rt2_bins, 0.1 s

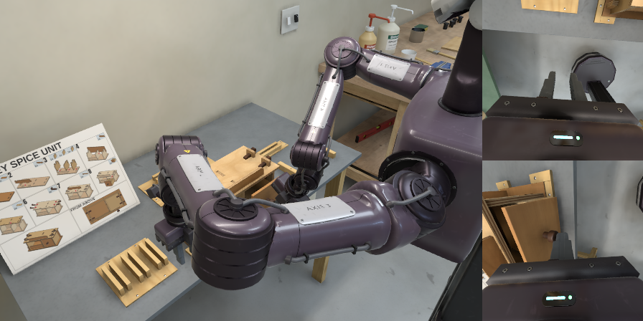R 446 -40 77, 48 -9 -87, -86 16 -49, 0. L 466 340 210, 0 0 -100, -19 -98 0, 26. Base. Camera 27 726 901, 47 -65 -60, -81 -58 -1

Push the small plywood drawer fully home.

0 133 127 128 127 126 130 255 128 128 128 128 128 128 195 128 128 128
